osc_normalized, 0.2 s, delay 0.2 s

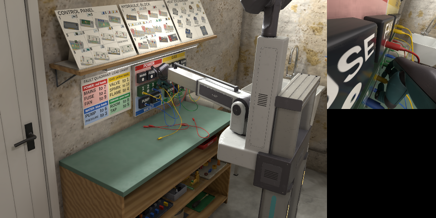R 830 -397 221, 46 4 -89, -9 -99 -9, 0, tips 15 33 104, 19 62 103, 7 33 71, -8 29 65, -18 31 58. Base. Camera -442 1657 1027, 48 -80 -37, -85 -52 2

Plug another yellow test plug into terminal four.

[-0.003, -0.001, 0.008, 0.000, 0.000, 0.000, 0.84, 0.004, -0.011, 0.006, 0.000, 0.000, 0.000, 0.000, 0.002, 0.031, -0.001, 0.003, 0.016, 0.000, 0.006, 0.038, 0.000, 0.000, 0.000]
